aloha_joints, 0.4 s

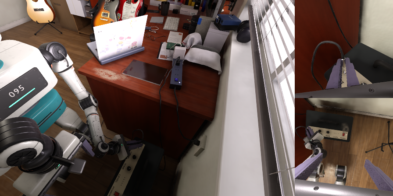R joints 109 29 -86 91 -73 102 -115, 458 -119 814, 0 0 -100, 0 -100 0, 128. L joints 21 -3 -42 72 -41 -91 91, 534 173 452, 51 61 -61, 77 -64 0, 12. Torso joints 87. Camera 678 -120 1299, -23 59 -77, 92 40 4
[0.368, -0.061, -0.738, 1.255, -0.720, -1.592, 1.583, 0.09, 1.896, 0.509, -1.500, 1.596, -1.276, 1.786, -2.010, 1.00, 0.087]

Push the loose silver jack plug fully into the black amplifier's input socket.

[0.371, -0.060, -0.735, 1.237, -0.719, -1.577, 1.591, 0.00, 1.896, 0.509, -1.500, 1.596, -1.276, 1.786, -2.010, 1.00, 0.087]
